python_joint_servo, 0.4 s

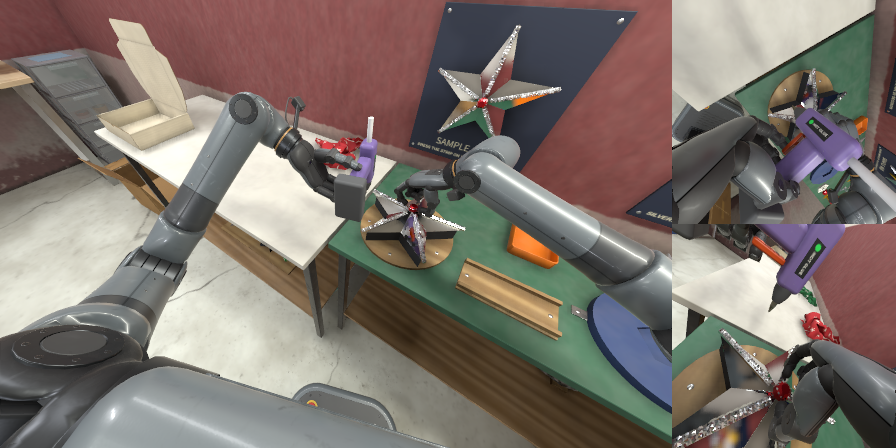R joints 52 54 -47 107 73 -63 3, 602 -86 913, 0 0 -100, 60 80 0, 19, tips 17 22 108, 26 71 108, 6 44 70, -13 41 62. L joints 32 42 -6 114 104 -93 135, 516 70 1052, -16 -99 3, -7 4 100, 38, tips 17 -22 124, 27 -86 125, 6 -66 126, -14 -66 120. Torso joints 587. Base. Camera 127 18 1340, 65 15 -75, 23 -97 0
right.servo_j([0.903, 0.944, -0.812, 1.868, 1.280, -1.093, 0.051])
right.gripper.move(0.019)
right.move_thumb(0.017, 0.022, 0.108)
right.move_index(0.026, 0.071, 0.108)
right.move_middle(0.006, 0.044, 0.070)
right.move_ring(-0.013, 0.041, 0.062)
left.servo_j([0.564, 0.727, -0.102, 1.987, 1.809, -1.620, 2.350])
left.gripper.move(0.038)
left.move_thumb(0.017, -0.022, 0.124)
left.move_index(0.027, -0.086, 0.125)
left.move_middle(0.006, -0.066, 0.126)
left.move_ring(-0.014, -0.066, 0.120)
torso.move(0.587)
base.move(0.000, 0.000, 0.000)

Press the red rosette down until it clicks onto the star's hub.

right.servo_j([0.862, 0.988, -0.740, 1.922, 1.312, -1.038, 0.040])
right.gripper.move(0.018)
right.move_thumb(0.018, 0.022, 0.108)
right.move_index(0.026, 0.070, 0.109)
right.move_middle(0.006, 0.043, 0.075)
right.move_ring(-0.013, 0.040, 0.067)
left.servo_j([0.565, 0.727, -0.102, 1.990, 1.809, -1.619, 2.353])
left.gripper.move(0.022)
left.move_thumb(0.017, -0.038, 0.121)
left.move_index(0.027, -0.078, 0.125)
left.move_middle(0.006, -0.053, 0.121)
left.move_ring(-0.014, -0.065, 0.121)
